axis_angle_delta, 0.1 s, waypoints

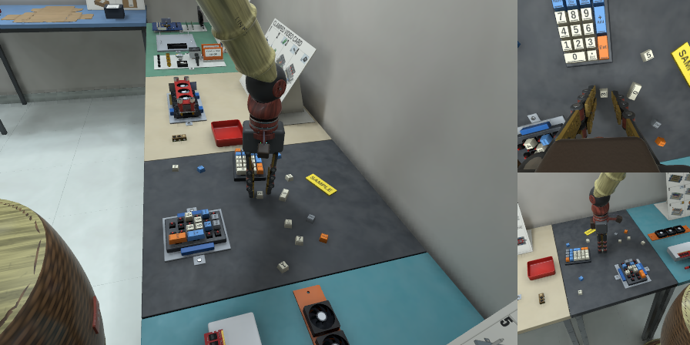R 593 194 36, 1 0 -100, 94 -33 1, 31. Camera 349 -346 552, 31 72 -62, 93 -37 5

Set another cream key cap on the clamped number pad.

position: 0.0 0.0 -0.4; gripper: 1.0
